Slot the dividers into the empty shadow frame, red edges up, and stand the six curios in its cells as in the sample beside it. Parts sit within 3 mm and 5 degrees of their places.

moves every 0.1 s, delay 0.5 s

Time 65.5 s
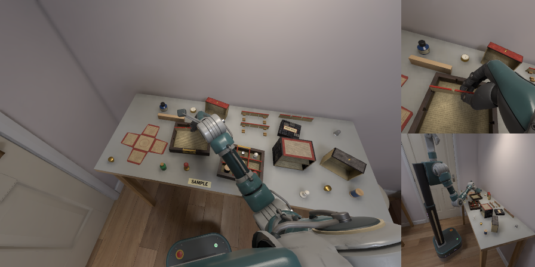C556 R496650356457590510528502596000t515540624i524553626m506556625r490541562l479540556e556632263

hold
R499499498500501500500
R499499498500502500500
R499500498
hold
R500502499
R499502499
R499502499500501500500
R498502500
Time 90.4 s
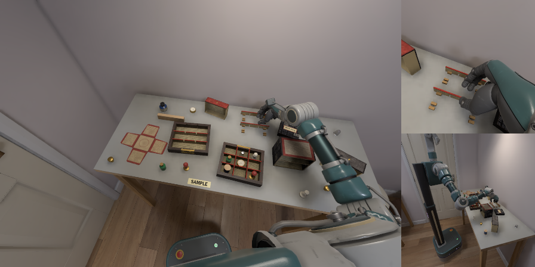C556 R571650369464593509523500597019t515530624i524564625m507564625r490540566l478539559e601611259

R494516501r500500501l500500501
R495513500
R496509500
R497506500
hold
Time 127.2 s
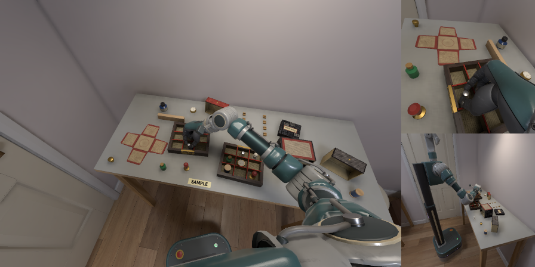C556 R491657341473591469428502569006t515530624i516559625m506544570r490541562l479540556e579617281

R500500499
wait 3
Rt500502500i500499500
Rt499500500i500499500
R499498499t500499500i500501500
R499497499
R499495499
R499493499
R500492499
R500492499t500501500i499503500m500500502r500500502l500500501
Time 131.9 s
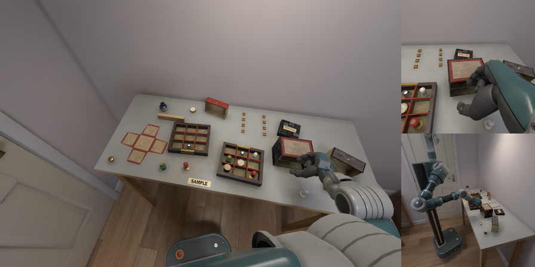C556 R589636306466587536567496574026t515518624i515575625m506544574r490540566l479539559e588601188

R542507484501519501500e490507502
R543506484501519501500e491511506
R546506484500519501500e495511509
R547508483500519501500e498511511
R546508484500517501500e502509511
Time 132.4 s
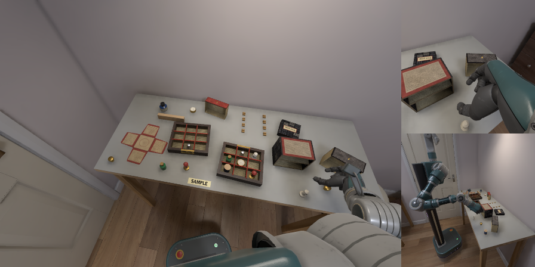C556 R610639298478586547589497546026t515518624i515575625m506544574r490540566l479539559e577605184

R542508485501515501500e504508511
R531509491500511500500
R518511497500506499500
R507507501500503499500
hold
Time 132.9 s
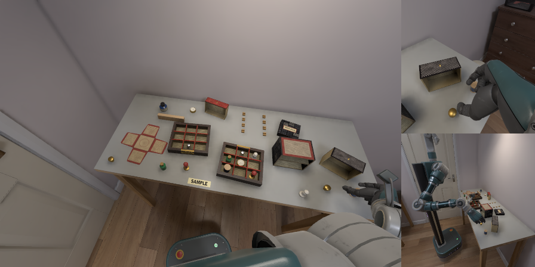C556 R635643289493584553599500513026t515518624i515575625m506544574r490540566l479539559e573610186

hold
hold
hold
R499500501
R498500502
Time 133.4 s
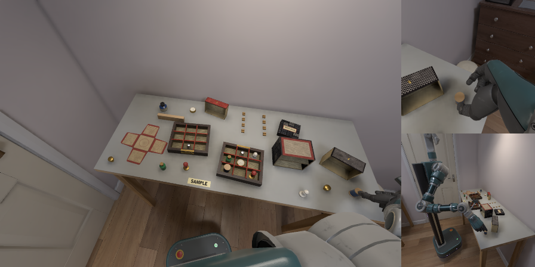C556 R647647285500584554600500499026t515518624i515575625m506544574r490540566l479539559e574613191

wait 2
R499500501
hold
Rt500502500i500499500
R500500499t500504500i500497500m500500499r500500499
R500502498499500500500t500501500i500499500m500500501r499500500
R500506499t500503500i500497500m500500499r500500499
R500509503t500499500i500501500m500500501r500500501
R501513506
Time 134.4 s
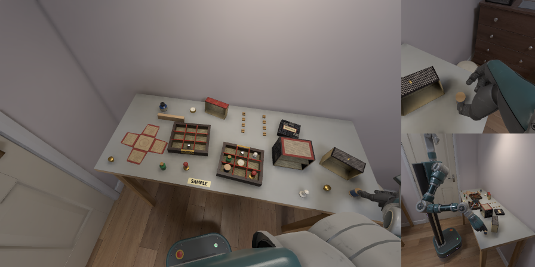C556 R647647286500584554600500499026t515518624i515575625m506544574r490540566l479539559e574614192

R501515508
R500514508
R499511507
R499508505
R499505504
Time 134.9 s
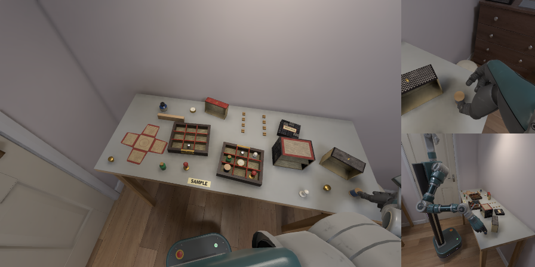C556 R648650285500584554600500499022t515521624i515573625m507544574r490540566l479539559e574614192

hold
hold
R499500500
hold
hold
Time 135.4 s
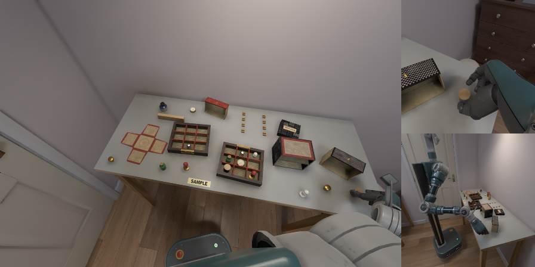C556 R648656289500584553600500499024t515520624i515574625m507544574r490540567l478539559e573618196

hold
Rt500504500i500496500
hold
Rt500504500i500496500
Rt500504500i500496500
Ri500496500
Rt500503500i500496500
Rt500503500i500496500
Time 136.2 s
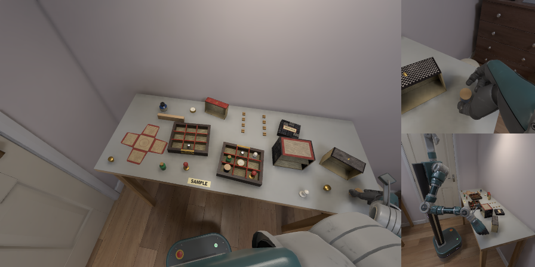C556 R648657289500584554600500499022t515521624i515573625m507544574r490540567l478539559e573618197

Rt500503500i500496500
Rt500504500i500496500
Rt500502499i500498499m500500499r500500499
R499494501t500502499i500498499m500500497r500500497l500500498
R499484500t500504499i500496499
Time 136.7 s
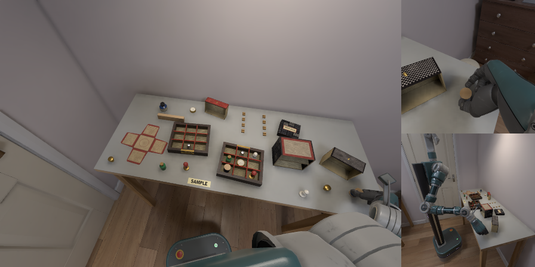C556 R648657289500584554600500499014t515526624i515567625m507544574r490540567l478539559e573618197

R493475505500499500500m500500497r500500497l501500497e509494497
R482471513500498500500m500500498r500501498e507497500
R472471521500498500500e504502506
R465473526500497500500
R461475528500496500500
R460476529500496500500
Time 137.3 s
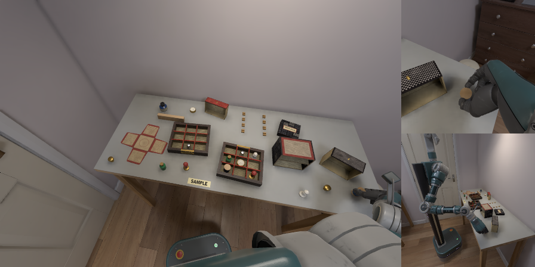C556 R648653289500584554600500499012t515528624i515565625m507544572r490540564l478539558e574617196

R460476528500496500500
R460477527500495500500e509507521
R459480527500495500500e509507523
R457483527500495500500e507508526
R455488527500494500500e503509528
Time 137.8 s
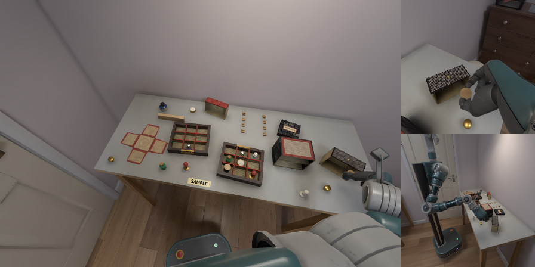C556 R632639301497584554600500504012t515528624i515565625m507544570r490541562l479539556e575619199

R454493527500494500500e500509528
R454497527500494500500e497509529
R453499526500494500500e495509529
R453500525500494500500e493509528
R453501524500494500500e491509528
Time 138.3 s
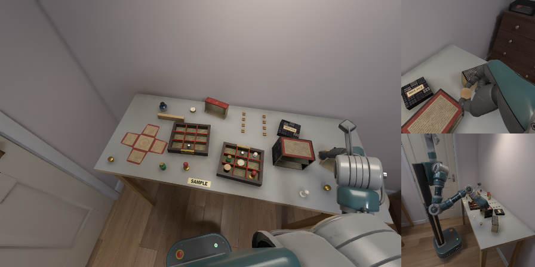C556 R610628316493584553599500513012t515528624i515565625m507544570r490541562l479539556e578623211

R452504523500493501500e488509527
R452506522500493501500e485508525
R452508522500494500500e483507523
R452509521500494500500e481507522
R452510520500494500500e480506521
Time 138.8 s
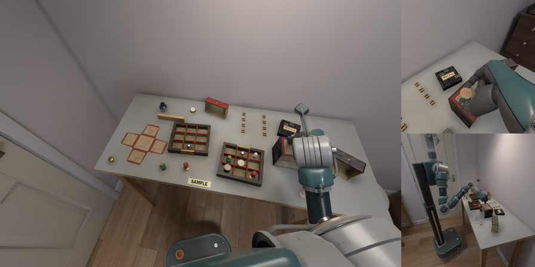C556 R586627330488585552597499523012t515528624i515565625m507544570r490541562l479539556e576629226

R451509519501494501500e479505520
R451509518501495501500e478504519
R451509517500495500500e486501522
R451510516500495500500e492499524
R451510515500495500500e495497526
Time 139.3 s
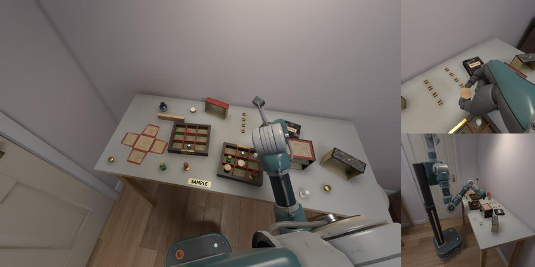C556 R560631343482585550594500534012t515528624i515565625m507544570r490541562l479539556e568633240

R450510515500495501500e491497527
R450509514500495501500e490495528
R452511513500496500500e490494528
R456513511500497500500e494493528
R468517508500497500500e495495518
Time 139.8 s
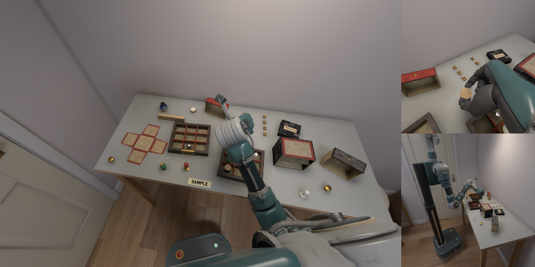C556 R534637352477585548590500543012t515528624i515565625m507544570r490541562l479539556e559634252

R485520503e498499503
R496517499e501501496
hold
hold
hold
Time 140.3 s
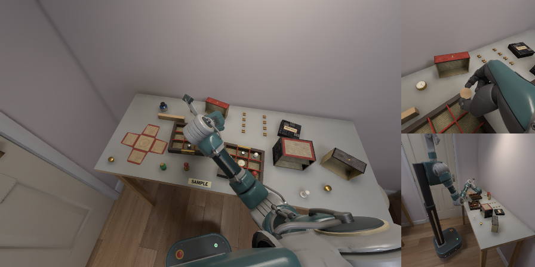C556 R509643360474585547587500549012t515528624i515565625m507544570r490541562l479539556e554631266

R499500499
R499501499
R499502499500500501500
R499504499
R499506499
R499508499
